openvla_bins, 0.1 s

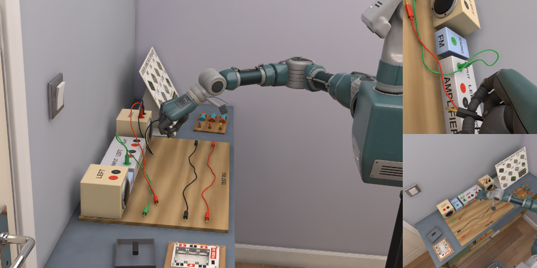R -113 0 1690, -44 73 52, -69 11 -72, 1, tips 18 34 106, 19 56 108, 7 45 62, -10 43 56, -22 42 50. Base. Camera 776, 6 -92 -38

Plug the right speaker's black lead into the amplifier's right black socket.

119 124 136 138 121 132 0 128 128 128 128 128 128 128 128 128 128 128 128 128 128 128 128 128 128
